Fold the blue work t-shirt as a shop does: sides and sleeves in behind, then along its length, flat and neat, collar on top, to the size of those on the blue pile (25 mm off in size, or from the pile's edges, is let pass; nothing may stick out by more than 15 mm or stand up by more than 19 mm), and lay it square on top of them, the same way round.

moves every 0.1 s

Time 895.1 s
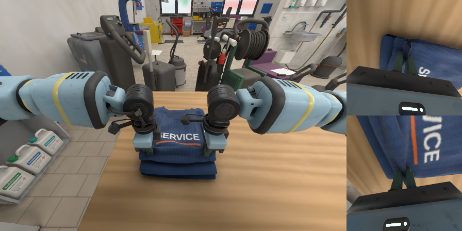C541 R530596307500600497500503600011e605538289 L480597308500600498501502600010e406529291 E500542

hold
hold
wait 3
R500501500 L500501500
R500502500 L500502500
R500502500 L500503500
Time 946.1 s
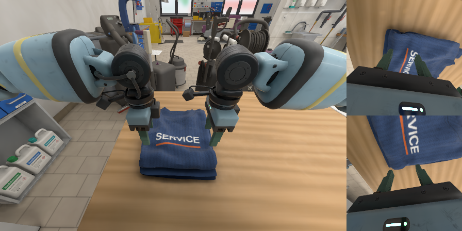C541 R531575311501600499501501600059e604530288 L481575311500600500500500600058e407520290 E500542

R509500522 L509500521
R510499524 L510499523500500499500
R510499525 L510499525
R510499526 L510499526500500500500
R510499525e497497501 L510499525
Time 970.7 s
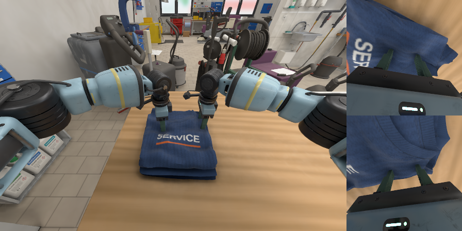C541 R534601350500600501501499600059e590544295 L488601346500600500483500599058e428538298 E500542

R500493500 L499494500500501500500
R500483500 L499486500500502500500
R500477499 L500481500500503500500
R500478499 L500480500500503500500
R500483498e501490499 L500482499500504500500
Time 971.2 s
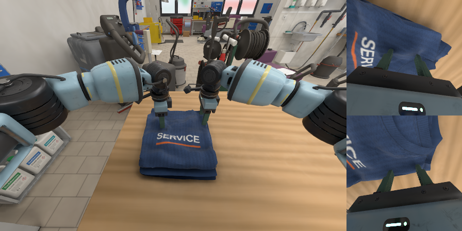C541 R534593349500600500501500600059e590540295 L488594345500600500487500599058e428534298 E500542

R500489495499500500500e503492498 L500486497500504500500
R501495485e510495496 L502492490500503500500
R502500477 L504497483
R502508481 L505505482
R501516490 L504511485
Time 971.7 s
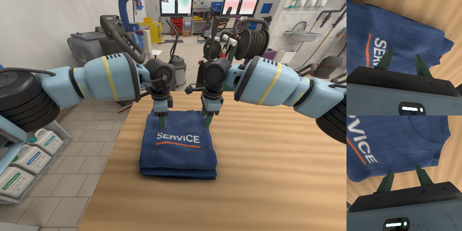C541 R535591342500600500501500600059e595539293 L490591340500600500492500600058e425532297 E500542

R500521497 L502519491e497505500
R500521500 L501522497e500508501
R500517500 L500521500e501508501
R500514500 L500517500e501508501
R500508500500499500497 L500510500
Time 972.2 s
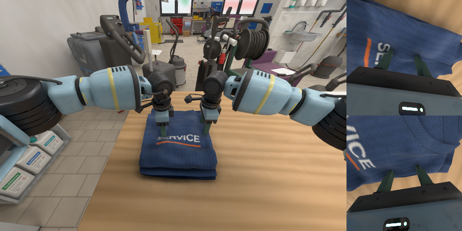C541 R535600341500600500501500600059e596543293 L490600337500600500491500600058e425536298 E500542

R500505500500499500509
R500502500500500500510
hold
R500502500500500500492
hold
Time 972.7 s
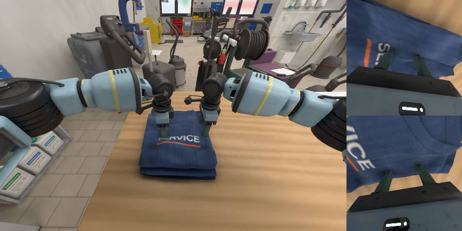C541 R535601341500600500500500600060e596544293 L490601337500600500491500600058e425536298 E500542

R500502500500500500497
hold
hold
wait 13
R500493500 L499493501
R500483500499500499500 L499484500
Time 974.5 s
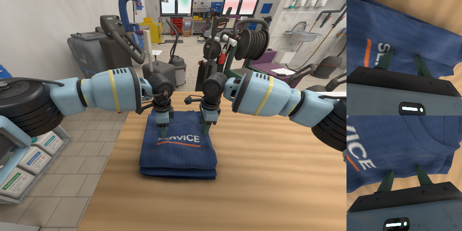C541 R535600341500600500500500600057e596543293 L490600337500600499491501600058e425536298 E500542

R500478500 L500478500501501500500
R500478499 L500478499
R500483498 L500482497
R500488495 L500489494
R500495486e508493496 L502495486500500499500
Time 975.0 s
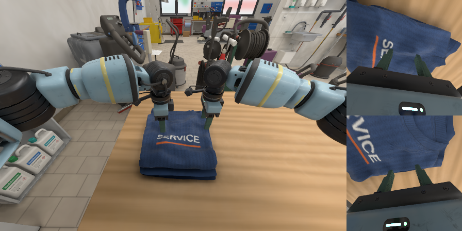C541 R535590340500600499500501600057e596539293 L490590336500600500492500600058e423531297 E500542

R500500478 L503500478
R500508481 L502508481
R500516490 L501516490
R500520497 L500520497
R500520499 L500520500
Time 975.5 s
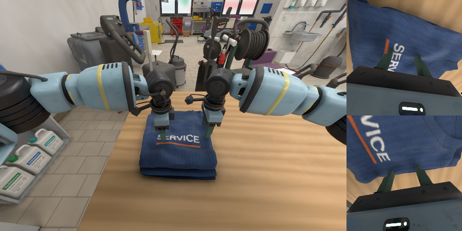C541 R535596332501600500500500600057e600541291 L491596328500600500492500600058e420533296 E500542

R500518499 L499518500
R500515500 L500515500
R500508500 L500509500
R500504500
hold
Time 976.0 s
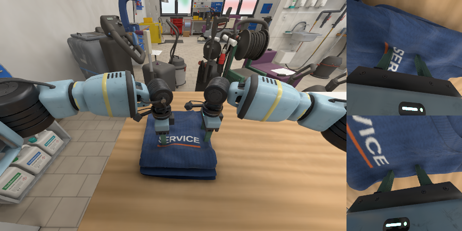C541 R535601333500600500501500600057e600544291 L491601328501600500492500600058e421536297 E500542

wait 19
R500500500 L500502501
R500492500 L499495500500501501500
R500483499501500500500 L499486500501503501500
R499477498 L499481499501503500500
R497476496501500500500e501486499 L498479498501504500500
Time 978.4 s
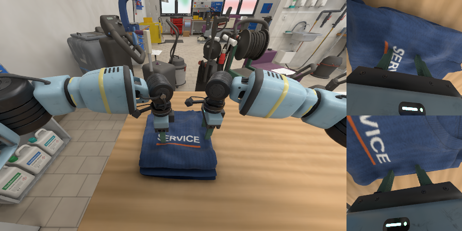C541 R535595332500600501500499600057e601541291 L491596328500600501495499600058e420533296 E500542

R495483493501500500500e501489499 L497482497502504501500e496486497
R494490489501500500500e501492499 L496486494501504501500
R489495482 L491492488501503500500
R484499474 L484498481
R479501468 L477500475
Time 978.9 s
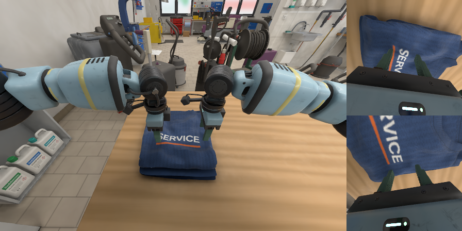C541 R530589324500600502501498600057e600537291 L486590322500600503501497600058e414528294 E500542

R479501467 L475501472
R483505473 L479505475
R488510481 L486511482
R494518490 L492519491
R498523496 L497524497
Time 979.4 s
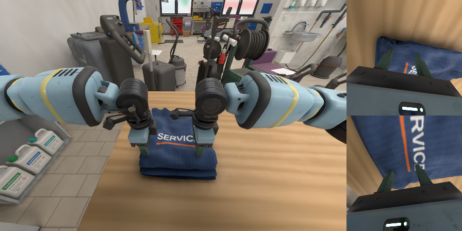C541 R522594311500600502501498600057e598539292 L477594312500600503501497600058e403530290 E500542

R500524499e498509501 L500524500
R500519500 L500520500e502508502
R500511500 L499512500e502502501
hold
hold
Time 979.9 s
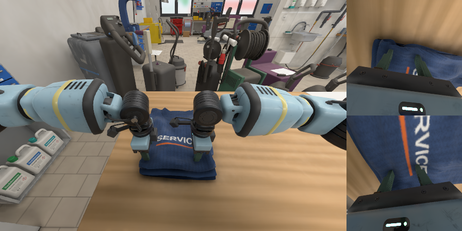C541 R522601311500600502501498600057e597542293 L477601312500600503501497600059e403533291 E500542

hold
hold
R501504498500500499517 L499505498500500501516
R501504495 L499504494
R501504494 L499504494
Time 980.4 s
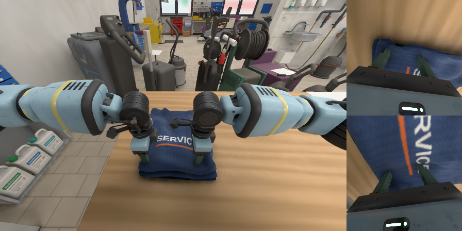C541 R522601310500600502501498600073e597542292 L477601310500600503501497600073e403533291 E500542

R501503496500500500500 L499504496
hold
L499504499
hold
L499503499
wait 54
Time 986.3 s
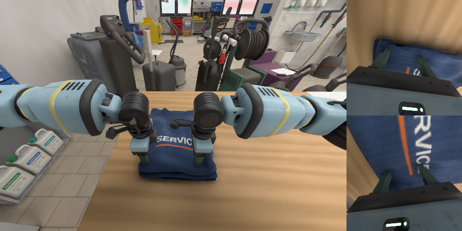C541 R522601309500600502501498600073e598542292 L477601310500600503501497600073e403533290 E500542

R500495499 L500495499
R500487499 L500487499
R500482499 L500482499
R501481499 L500481500
R500488500 L499488500
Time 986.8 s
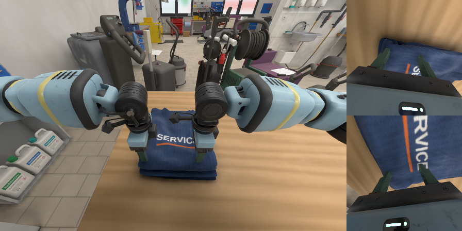C541 R522593309500600502501498600074e598539292 L477593309499600503501497600075e402529290 E500542

R500496501
hold
L501500501
hold
L500500500
